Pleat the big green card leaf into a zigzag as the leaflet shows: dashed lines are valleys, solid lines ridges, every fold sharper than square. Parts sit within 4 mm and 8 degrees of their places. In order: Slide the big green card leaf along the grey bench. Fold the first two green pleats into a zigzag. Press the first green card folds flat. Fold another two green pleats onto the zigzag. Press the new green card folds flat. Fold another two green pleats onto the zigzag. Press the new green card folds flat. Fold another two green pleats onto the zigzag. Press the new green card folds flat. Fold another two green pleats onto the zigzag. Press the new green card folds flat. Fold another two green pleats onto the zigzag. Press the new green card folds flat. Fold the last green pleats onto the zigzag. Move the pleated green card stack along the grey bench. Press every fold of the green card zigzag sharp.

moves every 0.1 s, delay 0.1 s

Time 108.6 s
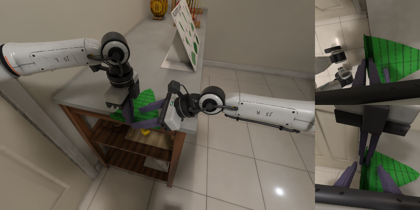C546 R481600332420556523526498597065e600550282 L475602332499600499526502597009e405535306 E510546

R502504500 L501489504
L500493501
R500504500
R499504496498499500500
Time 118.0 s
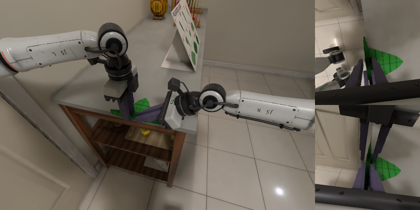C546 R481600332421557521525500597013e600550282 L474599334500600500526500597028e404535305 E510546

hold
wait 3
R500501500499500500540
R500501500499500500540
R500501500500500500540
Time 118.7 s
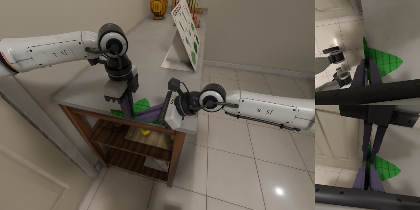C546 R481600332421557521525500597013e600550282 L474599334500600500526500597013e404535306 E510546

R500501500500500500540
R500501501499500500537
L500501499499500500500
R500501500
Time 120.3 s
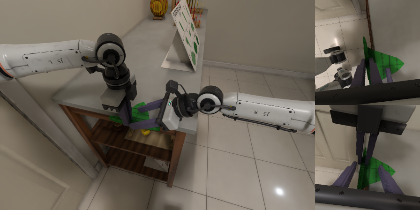C546 R479600332420556522525499597068e599551283 L473603330500600499525501597013e402536305 E510546

R501511498497500498500 L503490509
R502509498497500498478 L502487508
R502506499 L501488505
R502504500 L501493502
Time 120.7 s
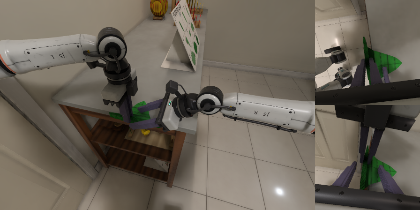C546 R479600332420556522525498597068e599551283 L473600332500600499526501597013e403534305 E510546

R500504499 L500497501
L500499501
R499504497498499499487
R499504497
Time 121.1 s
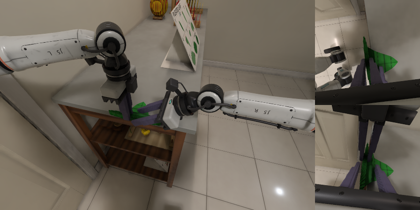C546 R480599333421557522526499597038e599550283 L473598332500600500526500597013e403533305 E510546

L500501500500500500510
L500501500500500500506
hold
hold
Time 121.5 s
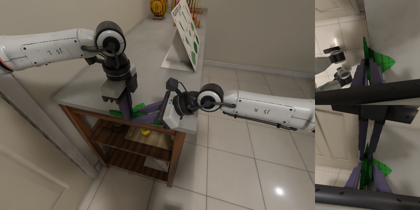C546 R480600333421557522526499597035e599550283 L473598332500600500526500597022e403533305 E510546

L500501501
L500498500
R499503496498500500490 L500495500
R499503497498500500490 L500495501
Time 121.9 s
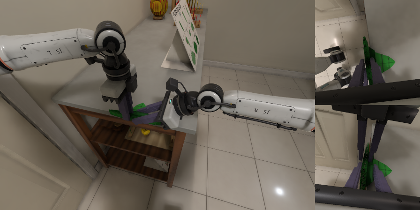C546 R480600333421557522526499597035e599550283 L473597332500600500526500597019e403533305 E510546

R499502498499499499490 L500497501
R500502499499499499490 L500499501
R500502499499500500490 L501499501499500500511
R500501499499500500491 L501499502
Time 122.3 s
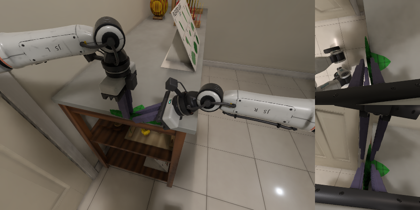C546 R480599332421557521525500597017e599550283 L473596333500600500526500597019e404532305 E510546

R500501499499500499492 L500499502
R500501499500500499492 L499498502
R500501499500500500493 L498498503
R500501500499500500493 L497502502
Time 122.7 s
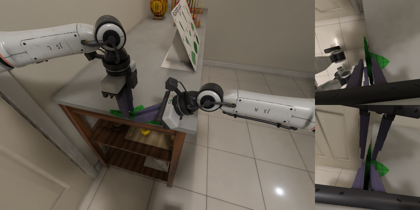C546 R480599332421557521525500597015e599550283 L473595334500600500526500597030e404532305 E510546

L496506501
L498510500
L500511500500500500470
L500508500
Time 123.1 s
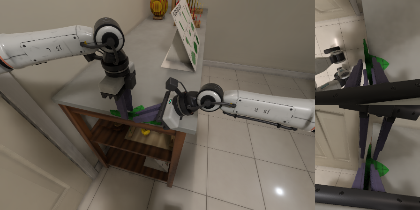C546 R480599332421557520525501597015e599550283 L472597334500600500526500597030e403533305 E510546

hold
L500501500
hold
hold
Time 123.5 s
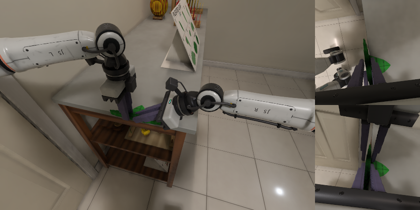C546 R480599332421557521525501597015e599550283 L472599334500600500526500597015e403534305 E510546

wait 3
R500501500500500500540
R500501500500500500540
R500501500500500500540
R500501500500500500540
R500501501500500500534
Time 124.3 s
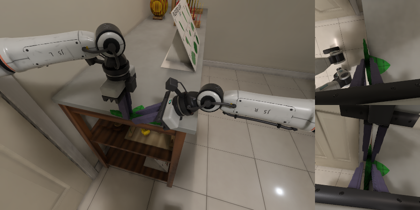C546 R480599332420557521525500597047e599550283 L472599334500600500526500597015e403534305 E510546

L500500500500500500500
hold
hold
R498500499 L498500495
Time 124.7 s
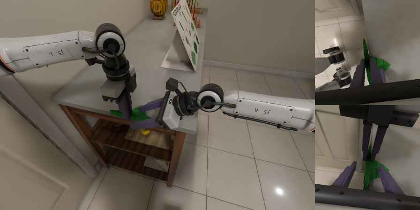C546 R480599332420557521525500597070e599550283 L472599334500600500525500597015e403534305 E510546

R495499498 L496500485
R494498498 L495500483
L497501489
R499503500 L499502497
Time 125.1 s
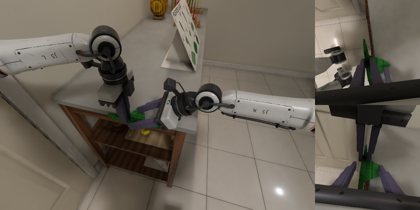C546 R478599331421557521525500597070e598550283 L471599329500600500525500597015e400534303 E510546

R500508500 L500504500
R500510500 L501508502
R501511500 L501511505
R502511499 L502509507
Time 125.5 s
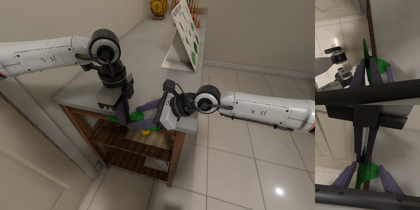C546 R478600332420556522525499597070e598551284 L471602329500600500525500597015e400536304 E510546

L502502506
L502495506
L502490508
R502509498496500498478 L502488508
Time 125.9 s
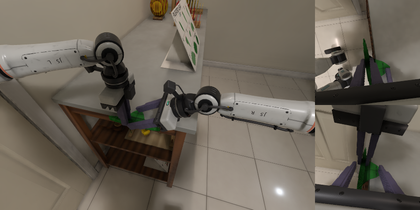C546 R478600332420555522525498597070e598551283 L471602331500600499526501597015e402536304 E510546

R501505499 L501489506
R501504500 L501493503
L500496501
R501504499
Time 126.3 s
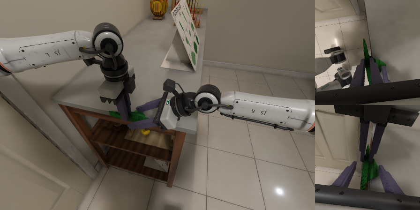C546 R478599333420557522526499597053e598550283 L472598332500600500526500597015e402534304 E510546

hold
R500504497499500499488
hold
hold
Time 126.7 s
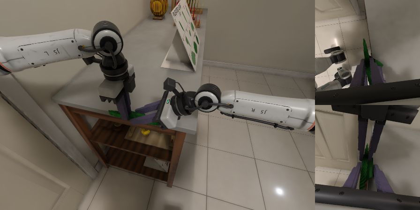C546 R478599333421557522526499597037e598550283 L472597332500600500526500597015e402534304 E510546

hold
L499501500500499500510
L499501500500499500506
hold
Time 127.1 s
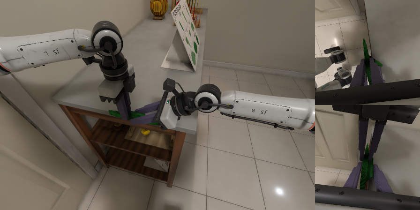C546 R478600333421557522526499597037e598550283 L472598332500600500526500597015e402534304 E510546

hold
R500504498498499499497 L500499502
R500504498498499499496 L500495501
R500503498499500500490 L500494501
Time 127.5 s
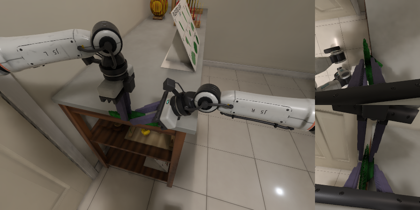C546 R478600333421557521526500597037e598550284 L472597332500600500525500597021e402534304 E510546

R500503498499500500500 L501497501
R500503498499499499490 L501499502
R500502499499500499490
R500502499499500500490 L500499501500500500511
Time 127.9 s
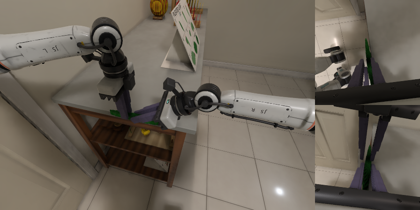C546 R478599332421557521525500597020e598550284 L472596333500600500525500597021e402533304 E510546

R500501499499500500491 L501499502
R500501499499500500492 L501498502
R500501499500500500492e499497501 L500497502
R500501499500500500492 L500499502
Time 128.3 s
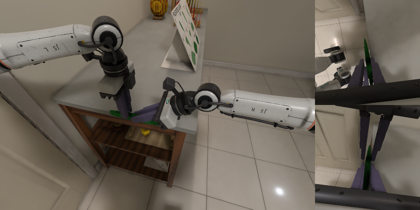C546 R478599332421557521525500597017e598550284 L472595333500600500525500597032e403533304 E510546

L500504501
L500509500
L500511499
L500509500500500500468
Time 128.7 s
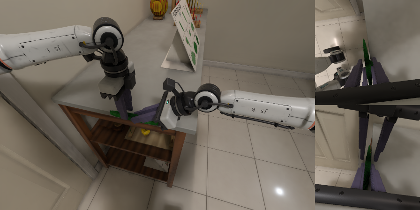C546 R478600332421557521525500597017e598549284 L472597334500600500525500597032e403534305 E510546

L500506500
hold
hold
hold
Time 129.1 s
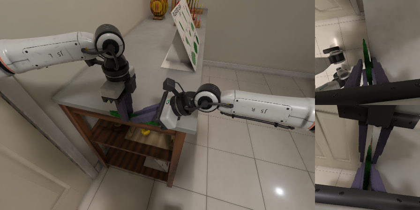C546 R478600332421557521525500597017e598549284 L472600333500600500525500597017e403535305 E510546

hold
hold
hold
R500501500500500500521
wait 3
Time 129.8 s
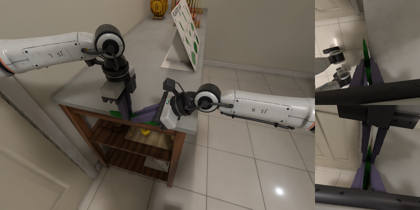C546 R478600332420557520525500597027e598549284 L472600334500600500525500597017e403535305 E510546

hold
hold
R506500499500500502500
R517498496502500507500
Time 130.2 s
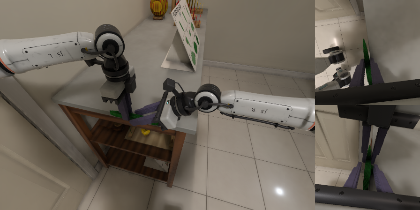C546 R479600332420556521525500597038e599550283 L472600333500600500525500597017e403535305 E510546

R523495497503500511500 L501492503
R524491502503500513500 L503478508
R519489507503500513500 L504468512e510483504
R512489511504500513500 L503465512e510480503
